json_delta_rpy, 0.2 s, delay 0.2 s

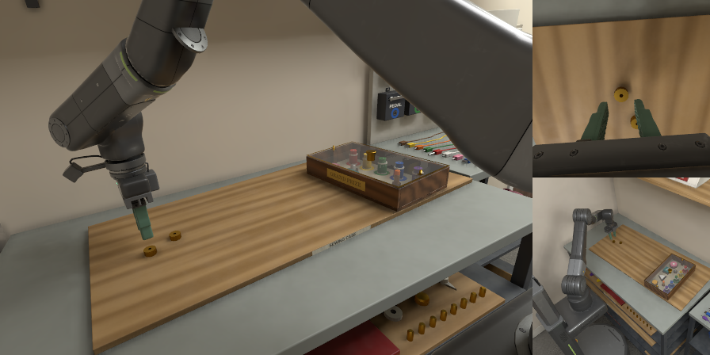R 629 366 74, 0 0 -100, 100 9 0, 36. Base. Camera 27 353 381, 85 -37 -38, -44 -90 -9

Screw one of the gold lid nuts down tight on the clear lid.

{"arm": {"position": {"x": 0.6, "y": -0.1, "z": -13.6}}}
